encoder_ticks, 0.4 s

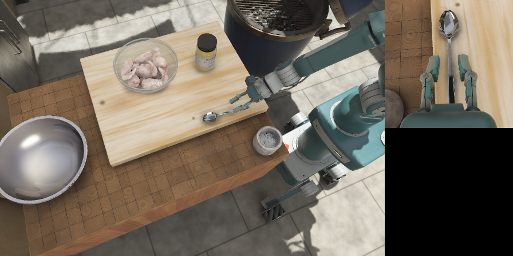R joints 33 12 132 126 24 37, 476 -218 90, 79 -12 -59, -16 -99 0, 25. Base. Camera 844 80 876, -22 -34 -91, -88 48 4
2424,2184,3549,3484,2322,2465,25,0,0,2048

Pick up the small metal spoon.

2419,2253,3549,3601,2367,2340,25,0,0,2048
